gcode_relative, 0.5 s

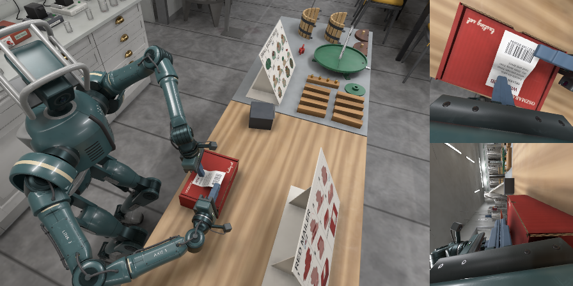R 563 -90 881, 23 97 0, 19 -5 -98, 0. L 497 -28 870, 28 -4 -96, -10 -100 1, 0. Base. Camera 611 -595 1706, -7 65 -75, 99 11 0

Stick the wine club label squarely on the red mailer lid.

T1 G91 G1 X0.3 Y0.1 Z-0.7 A-0.1 B-0.1 C-0.3 S15.0
T2 G91 G1 X0.0 Y0.0 Z0.0 A0.0 B0.0 C0.0 S0.1
